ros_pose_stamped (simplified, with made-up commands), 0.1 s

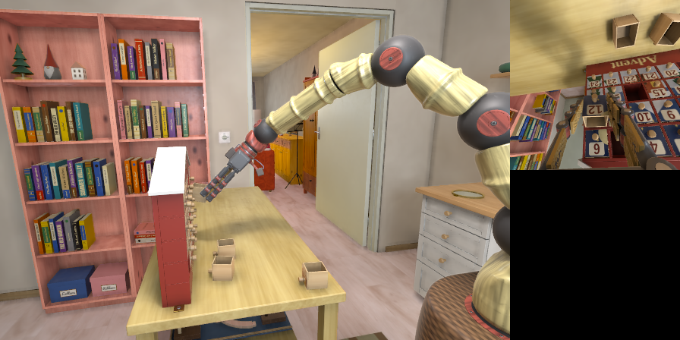R 630 -543 200, 69 -12 -72, 17 99 0, 49. Base. Camera 650 370 448, -19 -96 -19, -98 20 -2
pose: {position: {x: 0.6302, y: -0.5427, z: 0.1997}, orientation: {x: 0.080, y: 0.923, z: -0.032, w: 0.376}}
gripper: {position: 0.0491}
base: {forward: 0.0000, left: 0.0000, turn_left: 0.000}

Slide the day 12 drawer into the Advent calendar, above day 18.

pose: {position: {x: 0.6370, y: -0.5446, z: 0.2020}, orientation: {x: 0.054, y: 0.934, z: -0.020, w: 0.352}}
gripper: {position: 0.0431}
base: {forward: 0.0000, left: 0.0002, turn_left: 0.000}
